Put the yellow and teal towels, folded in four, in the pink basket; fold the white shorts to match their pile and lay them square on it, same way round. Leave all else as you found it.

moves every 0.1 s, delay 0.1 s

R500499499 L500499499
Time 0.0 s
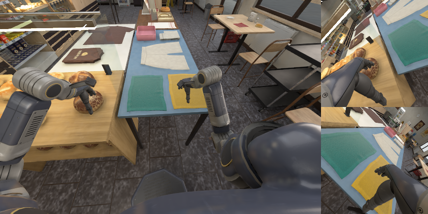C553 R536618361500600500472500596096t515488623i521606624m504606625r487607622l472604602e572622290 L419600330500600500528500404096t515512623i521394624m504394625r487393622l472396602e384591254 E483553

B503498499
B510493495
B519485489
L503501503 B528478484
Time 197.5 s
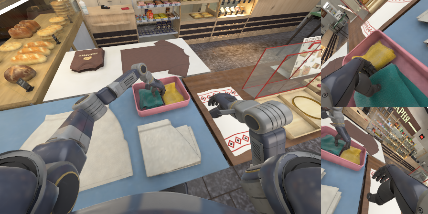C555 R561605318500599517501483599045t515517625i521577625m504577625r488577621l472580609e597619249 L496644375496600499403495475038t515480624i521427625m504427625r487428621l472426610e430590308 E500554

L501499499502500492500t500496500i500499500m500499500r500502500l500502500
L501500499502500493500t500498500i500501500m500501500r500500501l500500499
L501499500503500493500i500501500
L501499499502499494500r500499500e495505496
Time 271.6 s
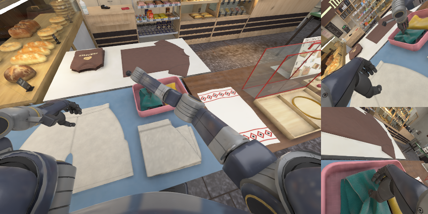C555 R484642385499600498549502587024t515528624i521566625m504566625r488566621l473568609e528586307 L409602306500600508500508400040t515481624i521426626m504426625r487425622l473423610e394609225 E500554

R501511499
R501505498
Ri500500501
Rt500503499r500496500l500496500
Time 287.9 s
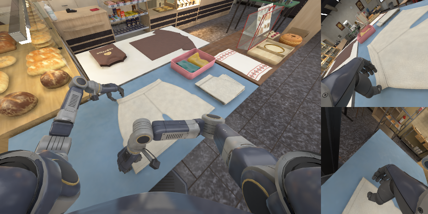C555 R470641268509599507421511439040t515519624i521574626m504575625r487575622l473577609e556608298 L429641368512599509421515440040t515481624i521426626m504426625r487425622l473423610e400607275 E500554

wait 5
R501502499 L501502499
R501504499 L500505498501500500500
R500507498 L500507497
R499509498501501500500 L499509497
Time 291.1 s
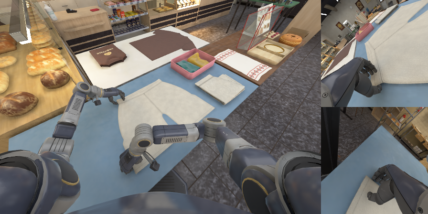C555 R469650268508599507421511440039t515519624i521573625m504574625r487575622l473577609e558611296 L428650368512599510421515440040t515480625i521426626m504426625r487425622l473423610e401609274 E500554

R503503501498500502500 L503503501499500501500
R504503502t500505500m500495500r500494500l500496500 L504503501499500501500i500506500m500505500r500505500l500504500
R505502502t500504500i500495500m500495500r500495500l500495500 L504502501500500500500t500493500i500506500m500505500r500505500l500504500
R505501502502499499500t500504500m500495500r500495500l500495500 L504501501502500499500i500506500m500505500r500505500l500505500
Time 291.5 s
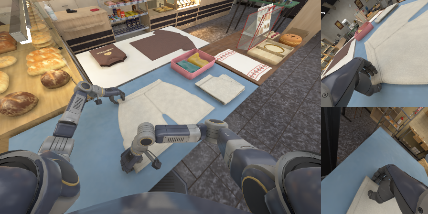C555 R470651268506600505420508440030t515525624i521570625m504569625r487568622l473572609e561612294 L429650368511599508421514440029t515476625i521433626m504432625r487431622l473427610e402609275 E500554

R504502502502499498500t500504500i500496500m500495500r500495500l500495500 L504501501502500497500t500493500i500507500m500505500r500505500l500504500
R504502501502500498500t500505500i500495500m500495500r500495500l500495500 L504501501502500497500t500493500i500507500m500505500r500505500l500505500
R504502501502500497500t500505500m500495500r500495500l500495500 L504502501503500497500t500493500i500507500m500505500r500505500l500505500
R504502502t500504500i500496500m500495500r500495500l500495500 L503502501503500497500t500493499i500507499m500506499r500505500l500506500
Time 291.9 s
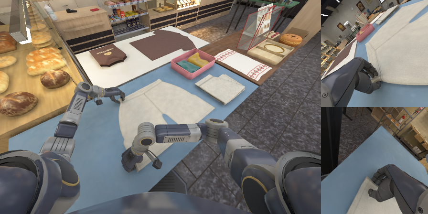C555 R471651269508599506421510440020t515529624i521566625m504563625r487562622l472566609e561612295 L430650369514598511422518440016t515469625i521440626m504437626r487437622l472432610e402609275 E500554

Rt500505500i500496500m500495500r500495500l500495500 L502501500t500493499i500507499m500506499r500506500l500506500
R502502500501500499500t500505500i500496500m500495500r500495500l500495500 Lt499494500i500506500m500505500r500506500l500506500
Rt500505500i500496500m500494500r500495500l500494500 L502501499t499495500i500505500m500504500r500506500l500506500
R502502500t500505500i500496500m500494500r500495500l500494500 L501502499t499494500i500507499m500504501r500506500l500506500
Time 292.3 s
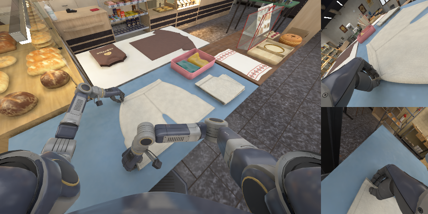C555 R472651269509599507421512440008t515535625i521561625m504557626r487555622l472559609e560611295 L430650369516598513422521441003t515463625i522447626m504444625r487445622l472440610e403610274 E500554

Rt500505499i500496500m500494499r500495500l500494500 Lt500492499m500505500r500506500l500506500
R502502500t500506499i500496500m500494499r500495500l500494500 Lt499497499i499504499m500506500r500506500l500506500
Ri500495500m500493499r500494500l500494500 Lm500508499l500506500
Rt500505500i500495500 Lt499495498i499504498m500506498l500505499
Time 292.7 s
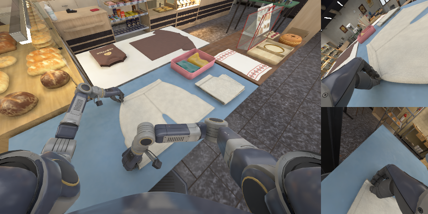C555 R472651269509599507421512440001t515538625i521557625m504552626r487550622l472553610e560611296 L430650370516598513422521441001t515463626i522447626m504447627r487451622l472447610e403610274 E500554

R502503500t500503500i500494500 Lt501481494i499511496m500505497
Rt501501500i500494500m501498499 Lt503467486i498519492m501507494r500501500
R502503500i500493499 L501503499t505458479i497524489m501511493
R502502500t501511497m501495498
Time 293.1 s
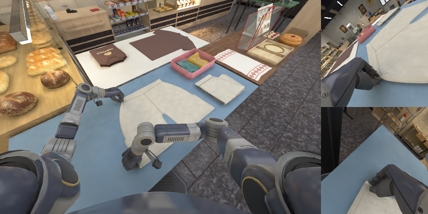C555 R472651269509599508421512440000t515536626i521552626m504550626r487547622l472549609e560611296 L430651370516598513422521441000t515461625i521446627m504448626r487453622l472451609e403611274 E500554

Rt502525491i499488495m501492496 Li498525488m501511494
Rt504537482i498482491m501488494
R501502499t505541479i497479490m501487493
hold
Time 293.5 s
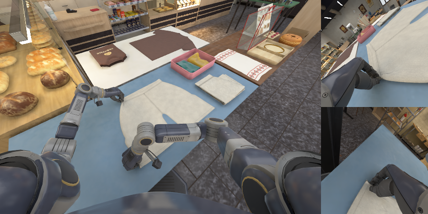C555 R472651269510599508421512440000t515539625i521552626m505551626r487547622l472549609e560611296 L430651370516598513422521441000t515461625i521446627m506447626r487453622l472451609e403611274 E500554

Rt505539479
Rt505539479
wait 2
R502498499 L502499500
R503494500 L503496500
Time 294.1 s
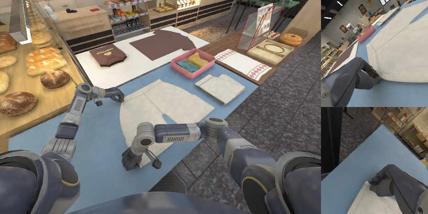C555 R472651269510599508421512440000t515540625i522552626m502549626r487547622l472549609e560611296 L430651370516598513422521441000t515461625i521446627m506447626r487453622l472451609e403611274 E500554

R503489501 L503491501
R504485501 L504487501
R505484501500500501500 L505486502499500501500
R506484503499500502500 L506486503498500502500
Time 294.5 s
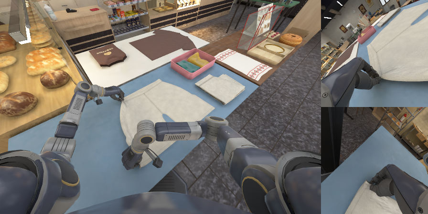C555 R473645270510599508421512440000t515541625i522553626m502549626r487547622l472549609e561609297 L432647370516598512422520441000t516461625i521446627m506447626r487453622l472451609e402609275 E500554

R507485504498500503500 L507488504497500505500
R508486505497500503500 L507489504495500507500
R508487505496500504500 L508490504494500507500
R507489504497500505500 L507491504495500507500
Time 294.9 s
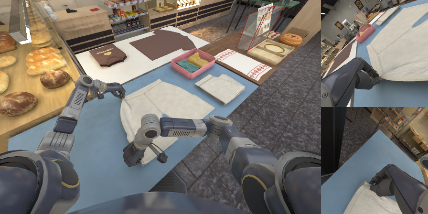C555 R476639272505600504421506440000t515541625i522553626m502549626r487547622l472549609e565609296 L434642372508599506421510440000t516461625i521446627m506447626r487453622l472451609e401604281 E500554

R506492503497500504500 L506494503496500506500
R504495502 L505496502497500504500
R502497501499500501500 L503497501498500502500
R501499500
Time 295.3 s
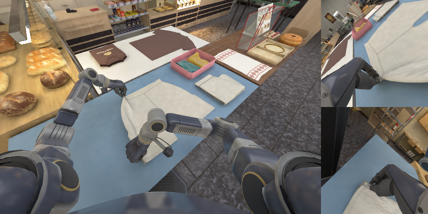C555 R477636273500600500420500440000t515541625i522553626m502549626r487547622l472549609e568610295 L436640373501600501420501440000t516461625i521446627m506447626r487453622l472451609e402600284 E500554

hold
hold
hold
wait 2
R504494501 L502498499499500501500
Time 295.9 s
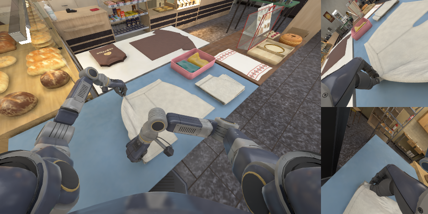C555 R477636274500600500420500440000t515541625i522553626m502549626r487547622l472549609e568610294 L436640373500600500420500440000t516461625i521446627m506447626r487453622l472451609e402600285 E500554

R508487504499500501500 L503496500499500502500
R512480508498500503500 L505494502498500504500
R515476510497500504500e515494501 L506492503497500505500
R518475511497500504500e516493500 L506492503497500505500
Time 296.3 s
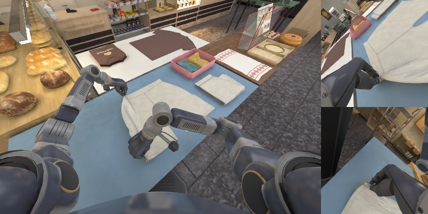C555 R482628277496600497420495440000t515541625i522553626m502549626r487547622l472549609e573608295 L437637374495600497420494440000t516461625i521446627m506447626r487453622l472451609e402597288 E500554

R518476512497501504500e516495498 L506493502497501505500
R518478513497501503500 L506493503497501505500
R519479514497501503500 L506493503496501505500
R520481514497501504500 L507494503496501505500
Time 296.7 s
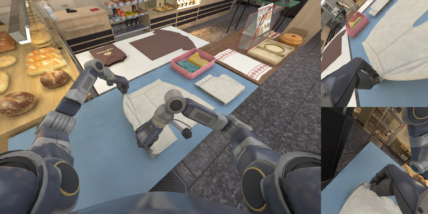C555 R489618283490599493420488441000t516541625i522553626m502549626r487547622l472549609e580606293 L439635376488599491420485442000t516461625i521446627m506447626r487453622l472451609e404592294 E500554

R521482514497502504500 L507494504497501505500
R520484514497502503500 L507495503497502505500
R517487512498501502500 L506495502497502504500
R513491509499501502500 L504497502498501503500
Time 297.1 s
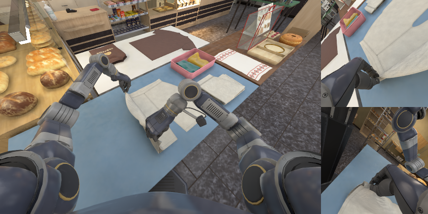C555 R497611288485598489420482444000t516541625i522553626m502549626r487547622l472549609e584606291 L441633377481597487420477444000t516461625i521446627m506447626r487453622l472451609e407588298 E500554

R509494506 L502498501499501502500
R505497502499500501500 L502499499
R502499500
hold
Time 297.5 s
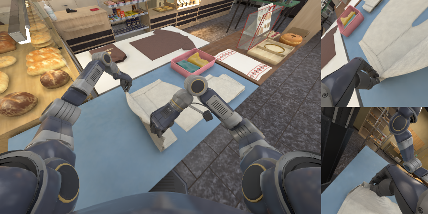C555 R500609291483598488420479444000t516541625i522553626m502549626r487547622l472549609e587606289 L442632378479597486420474445000t516461625i521446627m506447626r487453622l472451609e409586300 E500554

L500499499
hold
hold
hold
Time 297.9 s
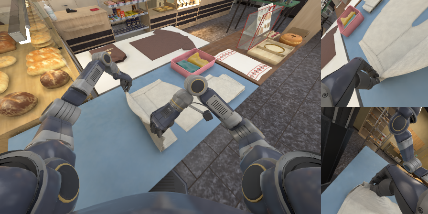C555 R500609291483598488420479444000t516541625i522553626m502549626r487547622l472549609e587606289 L442632378479597486420475445000t516461625i521446627m506447626r487453622l472451609e409586300 E500554

R500500498
hold
hold
R500499499
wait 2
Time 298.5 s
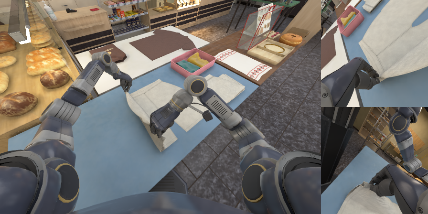C555 R500609291483598488420479444000t516541625i522553626m502549626r487547622l472549609e587606289 L442632378479597486420475445000t516461625i521446627m506447626r487453622l472451609e409586300 E500554

hold
B502497501
B507489503
B514479505
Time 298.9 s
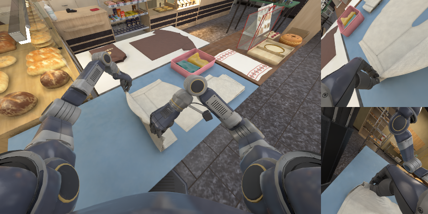C555 R500609291483598488420479444000t516541625i522553626m502549626r487547622l472549609e588606290 L443632378479597486420475445000t516461625i521446627m506447626r487453622l472451609e410586301 E500554

B520470507
B524462509
Rm503488494 B528455512
B532451513
